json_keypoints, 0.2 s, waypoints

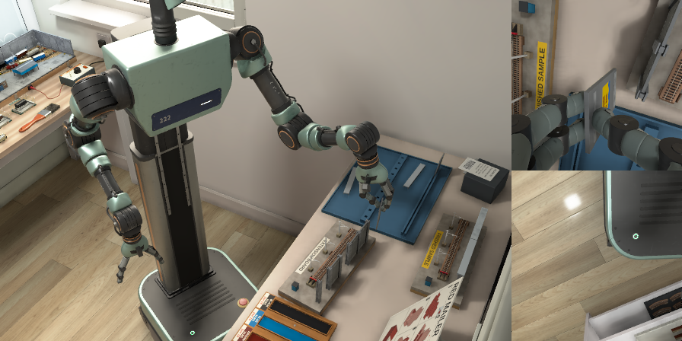R 99 -241 670, 0 0 -100, -1 100 0, 126, tips 0 -75 146, 12 74 147, -12 74 147. L 573 354 979, 24 16 -96, -81 -51 -29, 0, tips 0 4 143, 12 -12 148, -12 -11 148. Base. Camera 1397 -608 2139, -64 42 -64, 57 82 -4
{"right": {"points": [99.9, -240.2, 789.7, 100.1, -313.7, 670.0, 98.7, -167.6, 669.5], "thumb": [0.0, -74.9, 145.6], "index": [11.5, 73.7, 146.7], "middle": [-11.5, 73.7, 146.7]}, "left": {"points": [544.2, 335.4, 1093.9, 565.3, 349.2, 976.2, 581.5, 359.5, 982.0], "thumb": [0.0, 4.5, 142.9], "index": [11.5, -12.4, 148.2], "middle": [-11.5, -10.9, 148.0]}, "base": [0.0, 0.0, 0.000]}

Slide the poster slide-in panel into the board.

{"right": {"points": [99.9, -240.5, 789.6, 100.1, -313.9, 669.8, 98.8, -167.8, 669.5]}, "left": {"points": [556.8, 283.3, 1105.5, 578.3, 298.1, 988.0, 594.2, 308.6, 993.9], "thumb": [0.0, 0.3, 140.3], "index": [11.5, -7.9, 146.7], "middle": [-11.5, -5.4, 146.1]}, "base": [0.1, 0.2, 0.000]}
